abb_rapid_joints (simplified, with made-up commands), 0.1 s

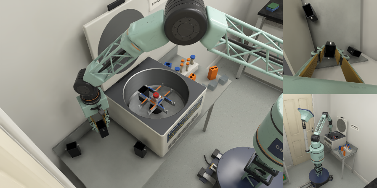R joints 53 59 74 0 46 55, 603 -774 189, 1 -2 -100, 95 -31 2, 43. Torso joints 237. Base. Camera 875 -159 1167, -45 -46 -77, -66 74 -6
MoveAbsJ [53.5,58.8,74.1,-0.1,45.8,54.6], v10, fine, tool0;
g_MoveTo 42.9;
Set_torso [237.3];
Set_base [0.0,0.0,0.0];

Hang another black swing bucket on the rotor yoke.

MoveAbsJ [54.1,54.3,77.5,0.2,48.1,44.3], v400, fine, tool0;
g_MoveTo 33.2;
